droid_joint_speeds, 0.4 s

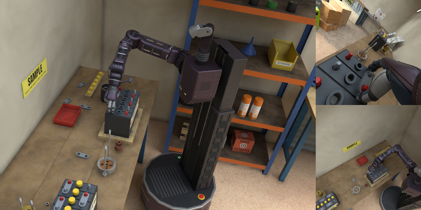R joints 107 32 -110 99 100 -40 3, 517 2 958, 1 0 -100, 49 87 0, 60, tips 12 3 105, 20 74 106, 4 76 105, -8 36 47, -18 35 43. Torso joints 606. Base. Camera 902 1306 2011, -35 -72 -59, -93 35 13

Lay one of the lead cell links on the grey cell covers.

[0.00, 0.00, 0.00, 0.00, 0.00, 0.00, 0.00, 0.00, 0.003, -0.026, -0.003, 0.000, 0.028, -0.003, 0.002, 0.033, 0.000, 0.000, -0.002, 0.010, 0.001, -0.005, 0.009, 0.000, 0.000, 0.000, 0.000]
